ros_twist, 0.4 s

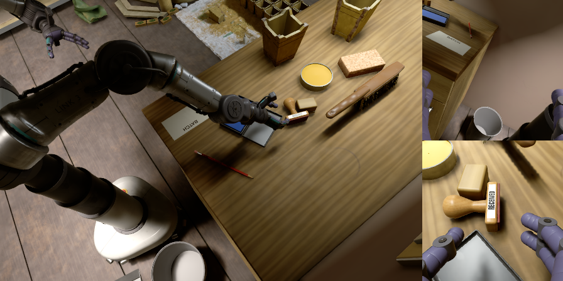R 458 -469 72, 65 -49 -59, -60 -80 0, 41, tips 0 -27 96, 8 26 97, -8 26 97. L 301 105 155, -19 -96 -19, -94 12 33, 83, tips 0 50 96, 8 -49 97, -8 -49 97. Camera 105 -571 628, 32 33 -89, 57 -82 -10

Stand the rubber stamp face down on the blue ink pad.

right_twist: {linear: {x: 0.027, y: -0.017, z: -0.039}, angular: {x: -0.01, y: -0.02, z: -0.14}}
right_gripper: {position: 0.042}
right_thumb: {thumb_x: 0.000, thumb_y: 0.000, thumb_z: 0.000}
right_index: {index_x: 0.000, index_y: 0.000, index_z: 0.000}
right_middle: {middle_x: 0.000, middle_y: 0.000, middle_z: 0.000}
left_twist: {linear: {x: 0.000, y: 0.000, z: 0.000}, angular: {x: 0.00, y: 0.00, z: 0.00}}
left_gripper: {position: 0.083}
left_thumb: {thumb_x: 0.000, thumb_y: 0.000, thumb_z: 0.000}
left_index: {index_x: 0.000, index_y: 0.000, index_z: 0.000}
left_middle: {middle_x: 0.000, middle_y: 0.000, middle_z: 0.000}
